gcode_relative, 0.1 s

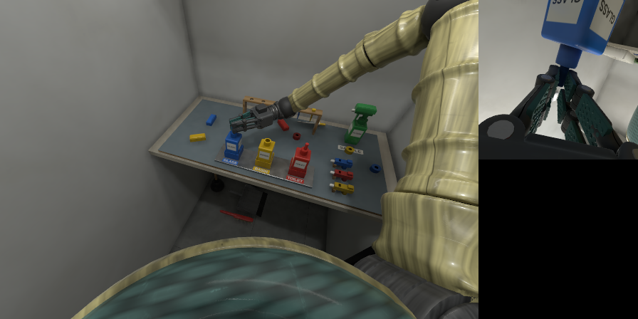R 681 -129 184, -17 98 -8, -99 -17 0, 10. Camera 126 -18 642, 63 -14 -76, -22 -97 0

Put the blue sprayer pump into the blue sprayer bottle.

G91 G1 X-0.1 Y0.4 Z-0.3 A0.0 B0.0 C0.0 S35.0
